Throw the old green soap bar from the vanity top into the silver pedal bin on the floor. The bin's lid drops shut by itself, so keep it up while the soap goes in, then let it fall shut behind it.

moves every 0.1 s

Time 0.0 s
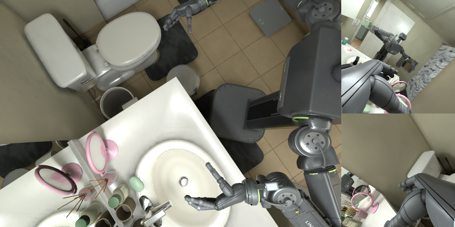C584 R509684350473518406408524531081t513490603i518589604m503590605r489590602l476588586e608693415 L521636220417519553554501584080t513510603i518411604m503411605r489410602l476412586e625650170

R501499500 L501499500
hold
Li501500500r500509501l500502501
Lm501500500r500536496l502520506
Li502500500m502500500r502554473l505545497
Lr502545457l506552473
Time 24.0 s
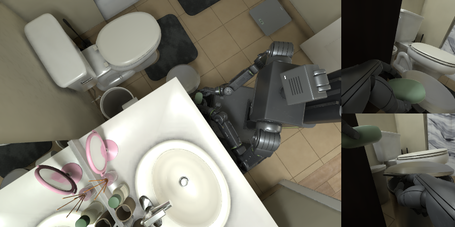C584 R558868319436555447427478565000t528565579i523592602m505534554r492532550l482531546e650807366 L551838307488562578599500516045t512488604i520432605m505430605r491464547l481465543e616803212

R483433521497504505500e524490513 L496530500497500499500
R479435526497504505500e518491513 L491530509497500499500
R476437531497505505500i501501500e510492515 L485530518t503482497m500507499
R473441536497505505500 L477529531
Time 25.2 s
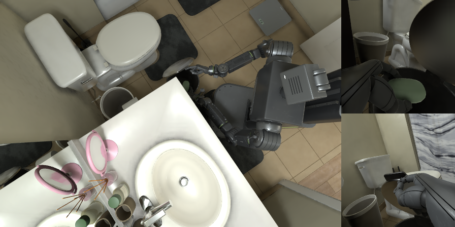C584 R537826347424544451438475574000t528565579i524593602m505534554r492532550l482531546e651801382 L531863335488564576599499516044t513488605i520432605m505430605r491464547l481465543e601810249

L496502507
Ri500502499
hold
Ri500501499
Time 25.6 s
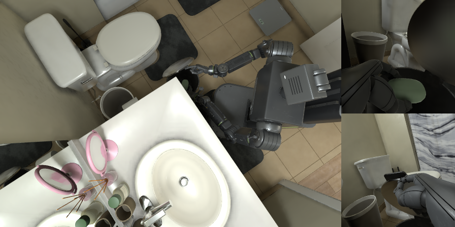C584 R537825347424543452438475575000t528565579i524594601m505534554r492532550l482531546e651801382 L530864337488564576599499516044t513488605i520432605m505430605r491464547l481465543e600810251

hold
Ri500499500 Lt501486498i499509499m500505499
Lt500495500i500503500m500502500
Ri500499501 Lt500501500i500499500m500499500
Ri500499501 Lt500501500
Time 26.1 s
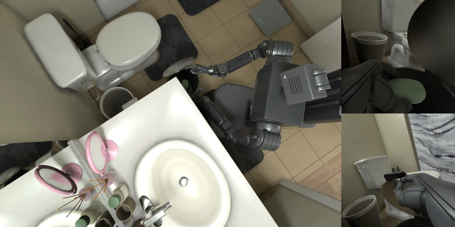C584 R537826347424543452438475575000t528565579i524593602m505534554r492532550l482531546e651801382 L530864337488564576599499516047t513490605i520431605m505429606r491464547l481465543e600810251

Lt500501500i500498500m500498500
Lt500502500i500497500m500497500
Lt500507500i500494500m500494500r500500501l500500501
Lt500510500i500492500m500492500r500502505l501502504
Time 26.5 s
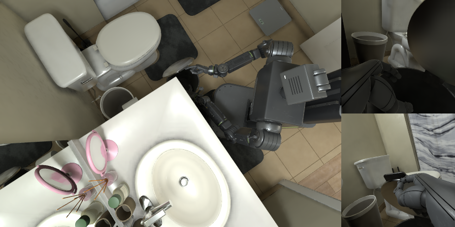C584 R537826347424543452438475575000t528565579i524592602m505534554r492532550l482531546e651801382 L530864337488564576599499516056t513494605i520426606m505425606r491464547l481465543e600810251

Lm500496500r500501504l500501503
Lr500501506l501501505
hold
Lr500501504l501501503
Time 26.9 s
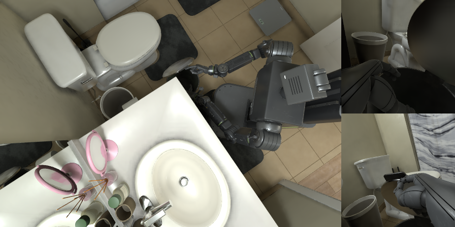C584 R537826347424543452438475575000t528565579i524592602m505534554r492532550l482531546e651801382 L530864337488564576599499516066t513500605i520421606m505422606r491466554l482467549e600810251

Lr500500502l500501502
Ll500500501
Lr500500501l500500501
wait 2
L504496494
L508492486
L514487474
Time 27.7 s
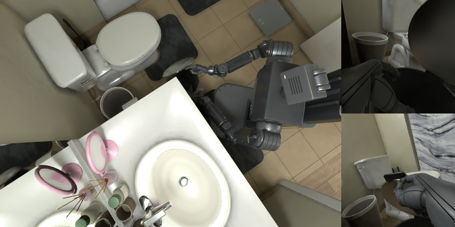C584 R537826347424543452438475575000t528565579i524592602m505534554r492532550l482531546e651801382 L531863335488564576599500516066t513500605i520421606m505422606r491466556l482467550e601810249

L520482464
L524480457
R501499500 L527480453e520495444
R505498502 L530482452e523491444
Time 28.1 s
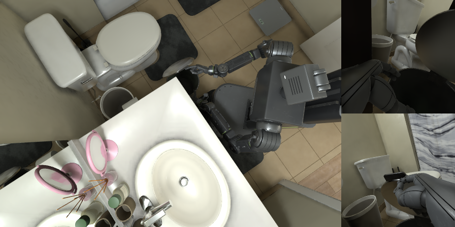C584 R537825347424543452438475575000t528565579i524592602m505534554r492532550l482531546e651801382 L537857323488565575599499516066t513501605i520421606m505422606r491466556l482467550e606810234

R511497505 L531484451
R521496511 L532487452
R530495515 L530489454
R535494518 L525492462
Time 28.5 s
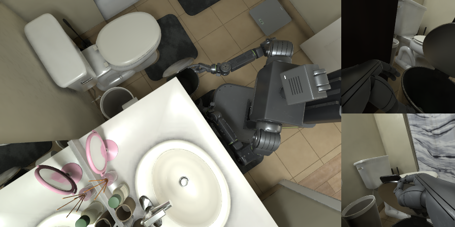C584 R542825350424543452438475575000t528565579i524592602m505534554r492532550l482531546e656798384 L547853308488565575599499516066t513501605i520421606m505422606r491466556l482467550e615806218

R536495518 L519494472
R529496515
R522497511 L506498492
hold
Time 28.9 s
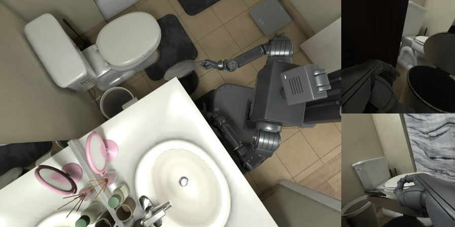C584 R552823355424544452438475575000t528565579i524592602m505534554r492532550l482531546e665792388 L552851301488564576599499516066t513501605i520421606m505422606r491466556l482467550e620803212

R506499503 L501500499
R502499501
L500500500
hold
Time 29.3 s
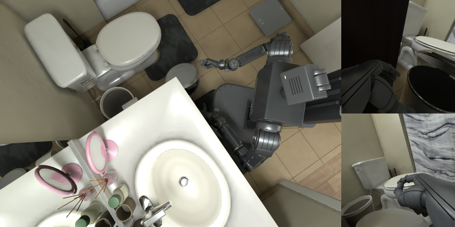C584 R553823356424543452438475575000t528565579i524592602m505534554r492532550l482531546e667791388 L552852301488564576599499516066t513501605i520421606m505422606r491466556l482467550e620803211

hold
hold
hold
hold
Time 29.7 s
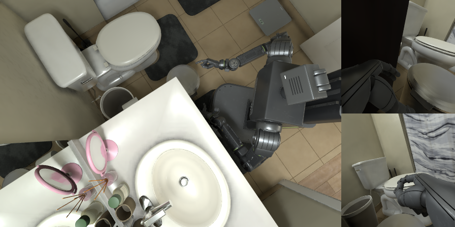C584 R553823356424543452438475575000t528565579i524592602m505534554r492532550l482531546e667791388 L552852301488564576599499516066t513501605i520421606m505422606r491466556l482467550e620803211

hold
hold
hold
hold
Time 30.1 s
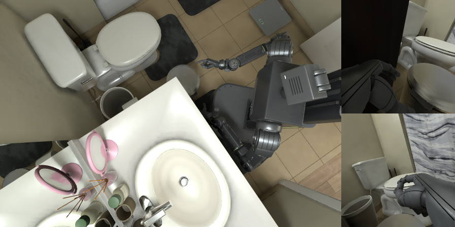C584 R553823356424543452438475575000t528565579i524592602m505534554r492532550l482531546e667791388 L552852301488564576599499516066t513501605i520421606m505422606r491466556l482467550e620803211

hold
hold
hold
hold
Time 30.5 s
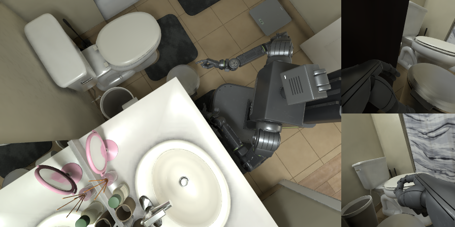C584 R553823356424543452438475575000t528565579i524592602m505534554r492532550l482531546e667791388 L552852301488564576599499516066t513501605i520421606m505422606r491466556l482467550e620803211

done
